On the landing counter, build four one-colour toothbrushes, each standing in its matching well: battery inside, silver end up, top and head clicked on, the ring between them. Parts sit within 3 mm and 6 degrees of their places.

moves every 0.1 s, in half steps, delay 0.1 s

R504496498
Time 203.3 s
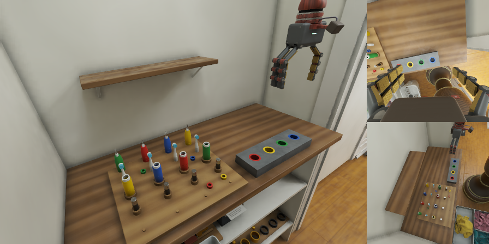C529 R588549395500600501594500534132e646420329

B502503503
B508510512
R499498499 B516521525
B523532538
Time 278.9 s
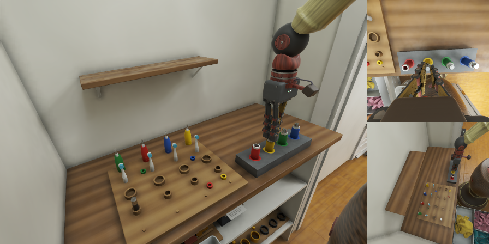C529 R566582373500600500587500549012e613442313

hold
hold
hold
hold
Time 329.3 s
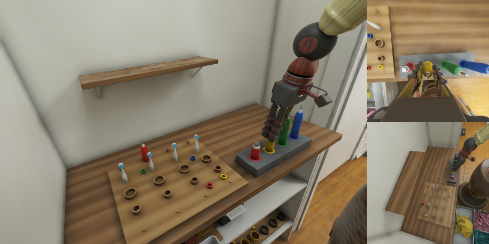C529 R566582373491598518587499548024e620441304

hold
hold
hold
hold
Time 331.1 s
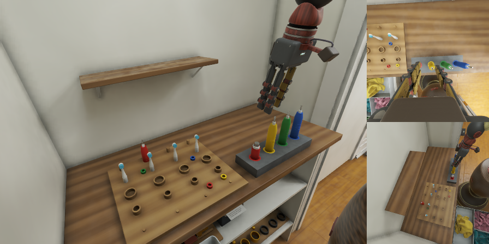C529 R558553373490598518588500548043e628437294

R424492499
R412504498
R405512497
R399518498
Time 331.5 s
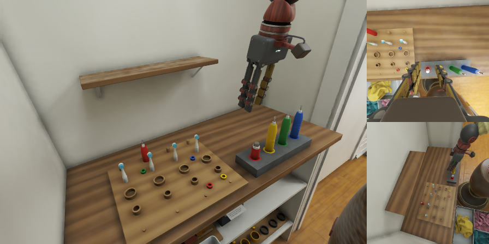C529 R541553373491598518588499548043e618438302

R394520498
R392522497
R392522497
R392520497
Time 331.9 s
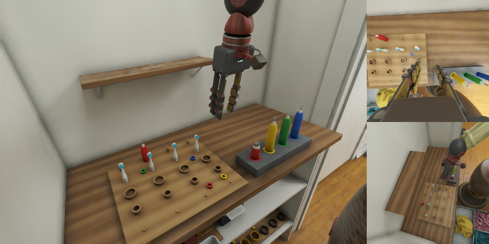C529 R517558373491598518588499548043e601441311

R393520499
R391520500
R391522500
R390522498
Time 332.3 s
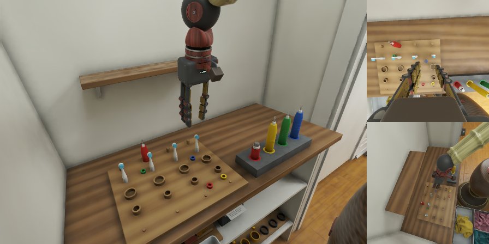C529 R497562372491598518588499548043e584448317

R393522499
R393520499
R395520500
R406520499
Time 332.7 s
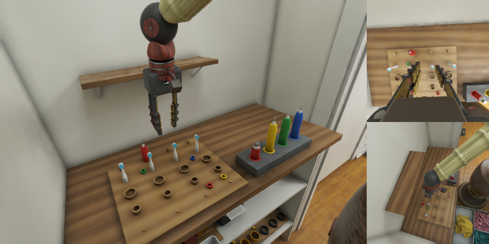C529 R474568372491598518588499548043e566458321

R426522499
R453522501
R479520502
R496512502
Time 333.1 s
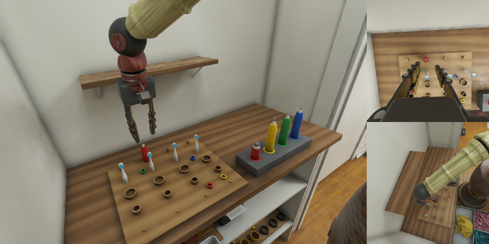C529 R460573372491598518588499548043e557465323

hold
hold
hold
hold
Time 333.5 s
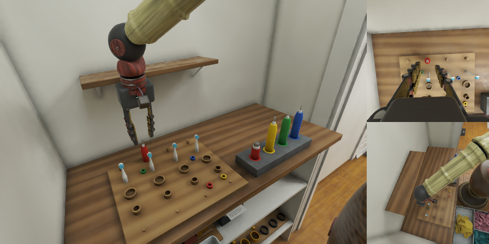C529 R460574372490598518587500548043e557466323

R501516502
R498538505
R497564508
R494572514
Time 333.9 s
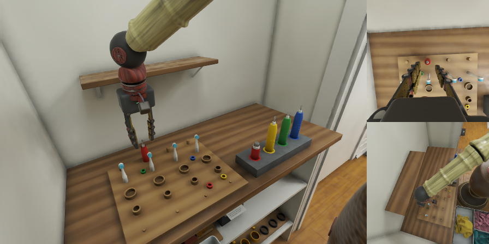C529 R459581373490598518588500548043e554469324

R495574513
R497566513
R500550509
R501532506
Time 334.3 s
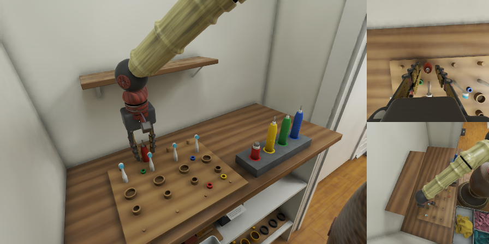C529 R457596376490598518588500548043e549476327

R501514502
hold
R502496499
R502496499500498500460
R503496501500498500460
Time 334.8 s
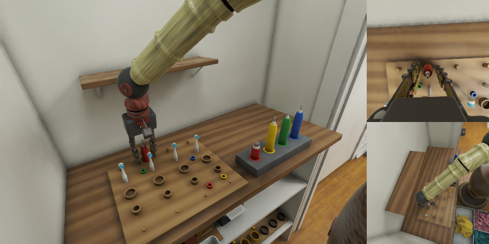C529 R457598376490598518587500548043e549478328

R503498501500500500460
hold
R504496498
R504494498500500500460
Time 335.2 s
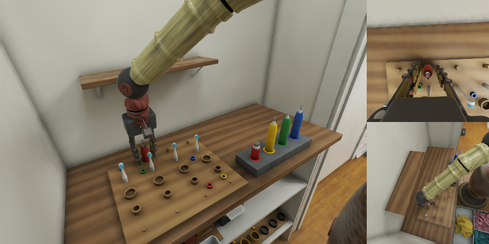C529 R457598376490598518587500549038e548478328

hold
hold
hold
hold
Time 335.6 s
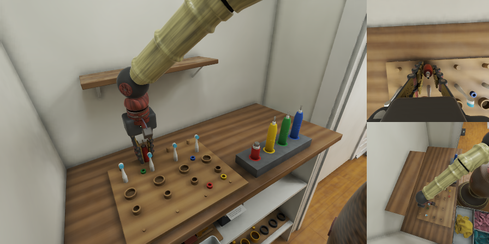C529 R457598376490598518587500549024e549478328

hold
hold
hold
hold
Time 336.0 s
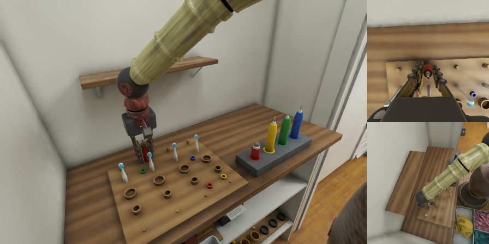C529 R457598376490598518587500549024e549478328

R502476499
R504452500
R509430500
R519424497
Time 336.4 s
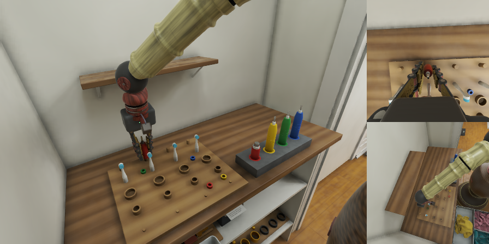C529 R457591376490598518587500549024e551474327

R531430496
R544440494500500500500
R564454493
R578460491
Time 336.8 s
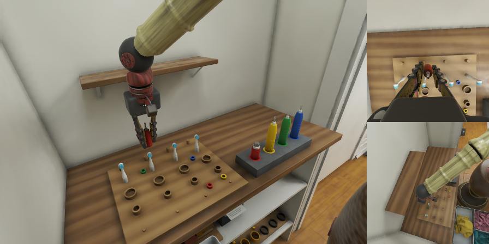C529 R468578375489598518587500549024e560464324

R595470489
R606478488
R614486487
R618490487
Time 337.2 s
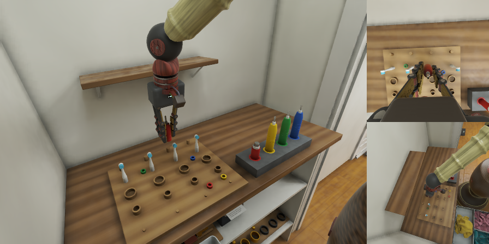C529 R488575372489598518587501549024e575454320

R620492486
R620492486
R618490487
R618490487499500498500
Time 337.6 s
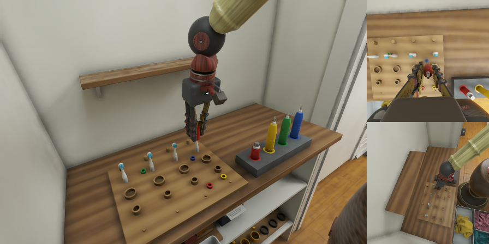C529 R512574370489598518587501549024e592446315

R618490487
R620490486
R618490487
R614490487
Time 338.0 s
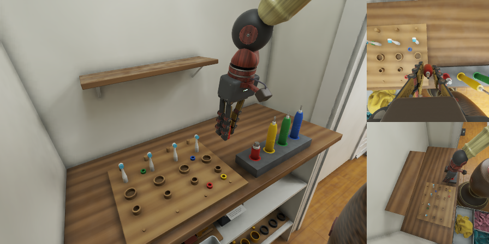C529 R533573367488598518587501549024e609441307

R601496488
R584500490
R555510493
R530516497
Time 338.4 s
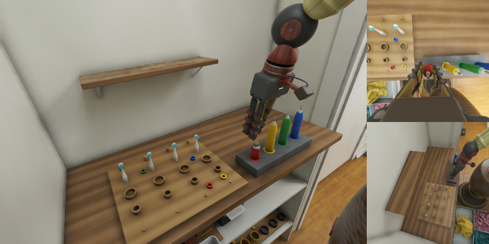C529 R550574365489598518587501549024e620439301

R513514498
hold
hold
hold
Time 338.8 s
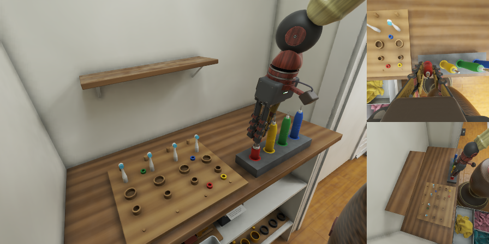C529 R551575365490598518587500549024e619440301

R503496501
hold
R502498504
hold
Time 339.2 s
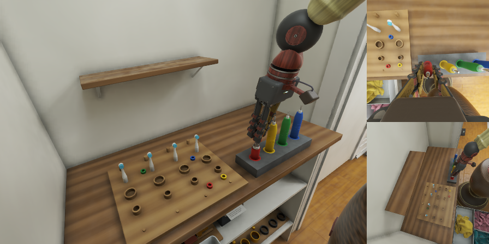C529 R551575365490598518587500549024e619440302

R503496501
hold
hold
hold
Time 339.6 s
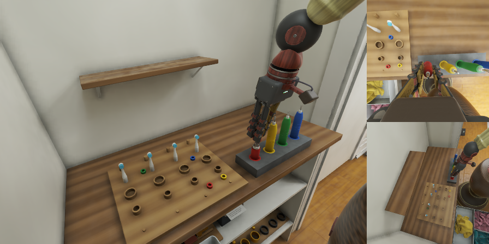C529 R551575365490598518587500549024e619440302

R503506496
R503514496
R503520496
R502520499
R502520499
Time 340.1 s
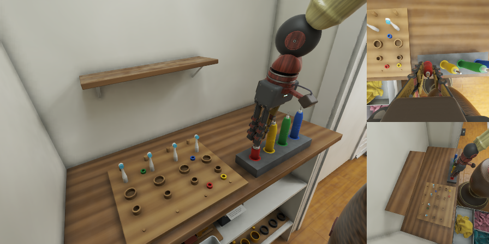C529 R551579365490598518587500549024e617441303

R504518498e485502514
R504510498e487500511
Re489502510
hold
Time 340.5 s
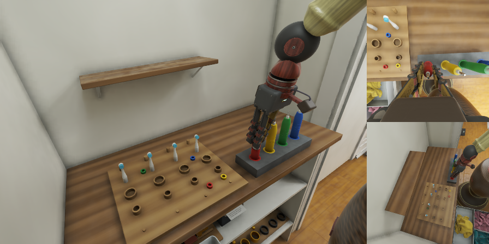C529 R551580365489598518587500549024e616440304

hold
R504500500
R504492500
hold
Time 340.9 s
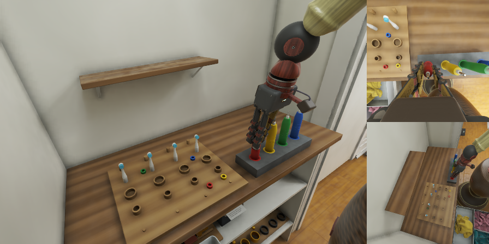C529 R551580365490598518587500549024e616440304

R504494498
R504502498
R504508498
R502508499
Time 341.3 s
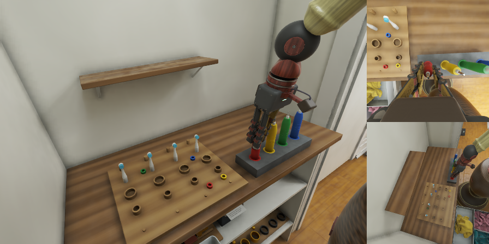C529 R551581365490598518587500549024e616441304

R502506499
hold
hold
R504504500
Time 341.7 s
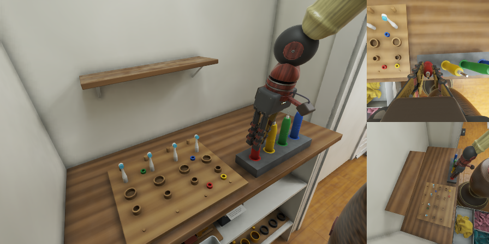C529 R551582364490598518587500549024e615441305

R504510500
R504514498
R504518498
R502518499
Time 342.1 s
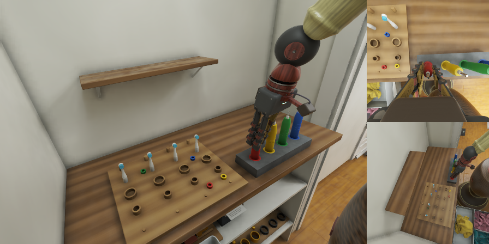C529 R551582365490598519587500549024e615441305

hold
R502508499
R504498498
R504488498
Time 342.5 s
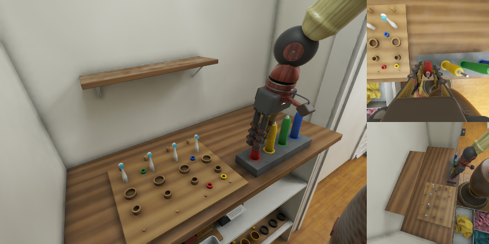C529 R551582365490598519587500549024e615441305

R504480498
R502480499
hold
hold
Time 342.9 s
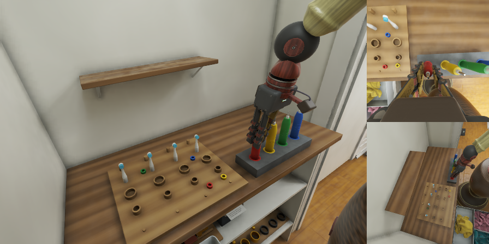C529 R551580364490598518587500549024e616440304

hold
hold
R502506499
R502514499501500502519
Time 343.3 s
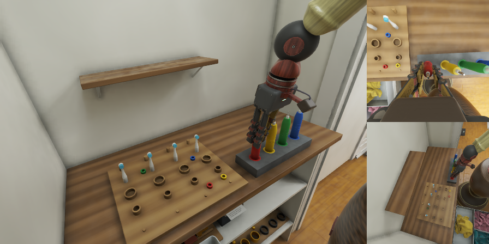C529 R551580365490598518587500549024e616440304

R502512499
hold
hold
R504498500
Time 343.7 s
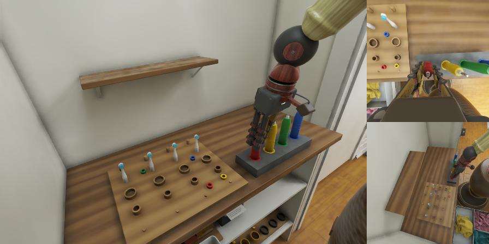C529 R550582365490598519587500549028e615441305

hold
hold
hold
hold
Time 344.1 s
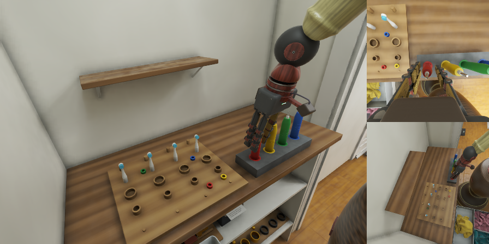C529 R551582365490598518587500549043e615441305

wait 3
R504496498
hold
hold
R502498499
hold
hold
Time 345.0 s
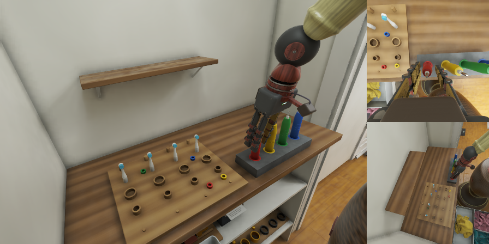C529 R551582364490598518587500549043e615441305

R504470500500500500490
R504440500
R502410499
R502404499
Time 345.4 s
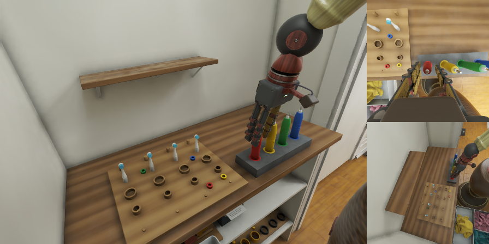C529 R551570364489598519587500549039e621439300

R493410504497500499500
R485424505495500498500
R470446508494500496500
R458464509
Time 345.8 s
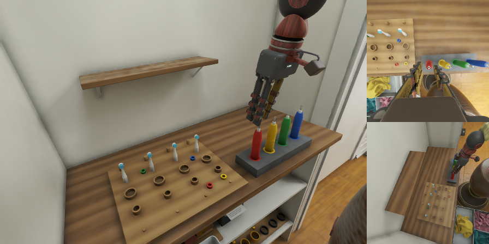C529 R547556365491598516587500549033e625437297

R444486509494500496500
R435502512494500496500
R425518515491500495500
R418530515489500496500
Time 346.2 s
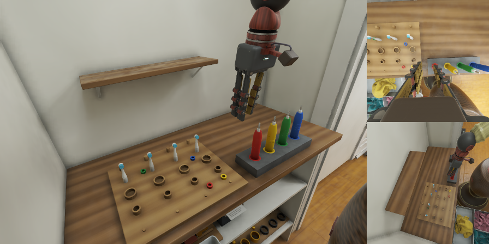C529 R534557367494599512587500549033e613438305

R412542516488500495500
R405550515488500495500
R403552516488500495500
R406552517490500498500
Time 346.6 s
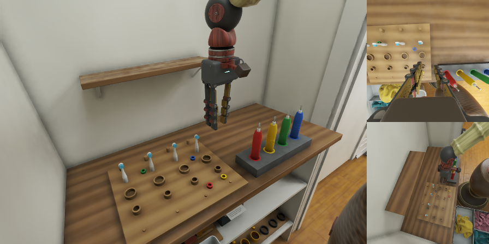C529 R515567371499600503587499549033e591445318

R418548515493500499500
R435542512
R459534507
R481528503
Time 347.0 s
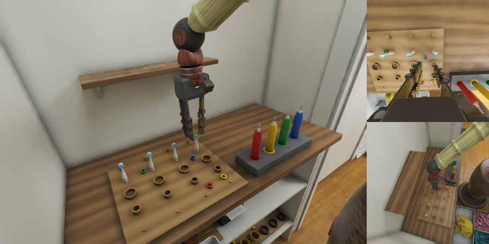C529 R500577373501600500587499549033e577453326

R496514502
hold
R503496501
hold
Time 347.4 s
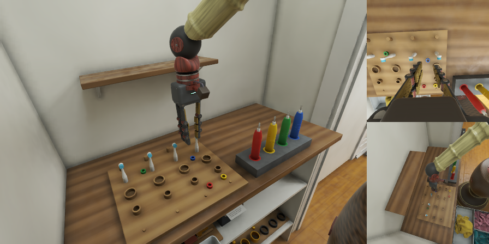C529 R499579374500600500587500549033e576454326

R504498498
hold
R504502498
R503524501
R504554503
R504578503
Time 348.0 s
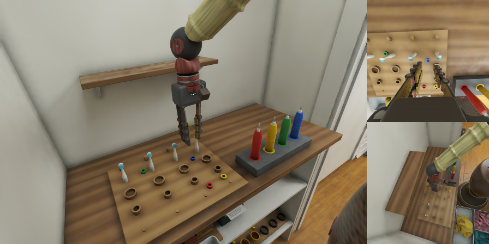C529 R500583374500600500587500549033e574457328

R503582501
R504568498
R504546498
R504520498
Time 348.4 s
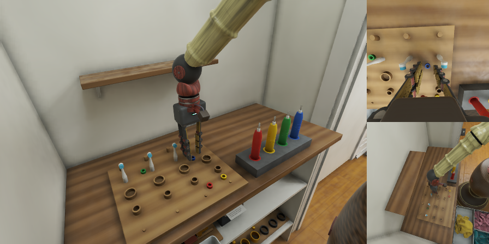C529 R499598374500600500587500549033e569463331

hold
hold
R503496501500500500467
hold
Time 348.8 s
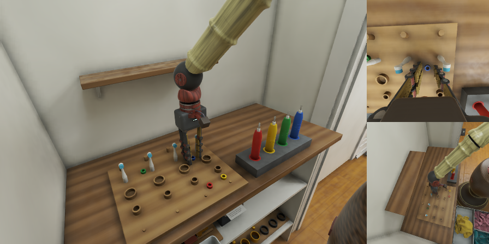C529 R500600374500600500587500549033e568463331

hold
hold
hold
hold
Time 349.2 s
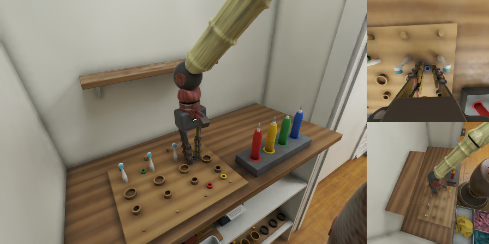C529 R500600374500600500587500549017e568463331

hold
hold
hold
hold
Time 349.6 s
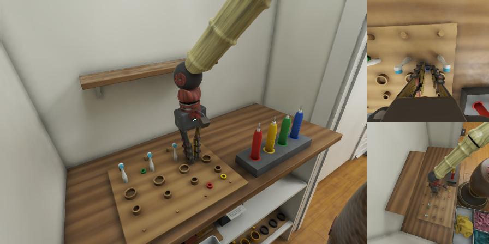C529 R500600374500600500587500549016e568463331

hold
hold
R504472500
R509446500
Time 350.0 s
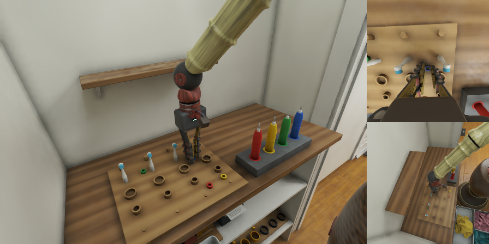C529 R500598374500600500587500549015e569462331

R524424504
R545424505
R561430510
R573440513
